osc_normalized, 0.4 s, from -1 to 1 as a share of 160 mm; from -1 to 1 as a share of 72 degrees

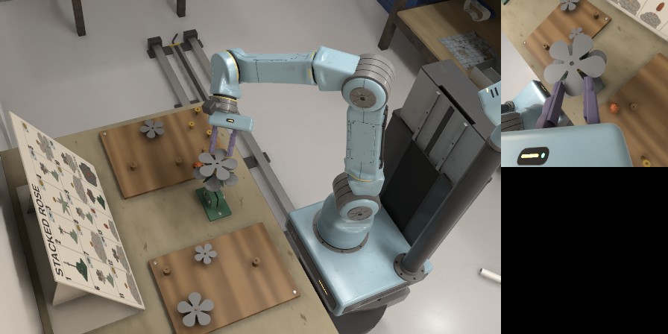R 428 -142 158, 44 66 -61, 82 -57 -3, 30. Camera 799 595 1166, -34 -52 -79, -90 41 11

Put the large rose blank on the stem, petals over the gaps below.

[-0.002, 0.003, -0.059, 0.000, 0.000, 0.000, 0.43]
